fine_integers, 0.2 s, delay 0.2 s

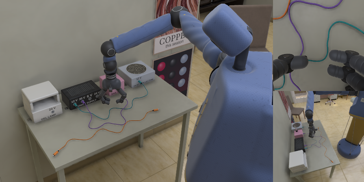R 714 -459 74, -4 -1 -100, 96 27 -4, 35, tips 0 -30 158, 15 28 160, -15 28 160. Base. Camera 81 1024 1257, 26 -79 -56, -95 -32 2
71397,-45872,7394,-18869,-24768,474,3489,0,-2979,15823,1517,2764,16036,-1517,2756,16008,0,0,0

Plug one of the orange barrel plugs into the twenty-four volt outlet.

60543,-50054,7568,-24758,-18967,79,3502,0,-2969,15825,1517,2776,16027,-1517,2818,16004,-3,-4,-2
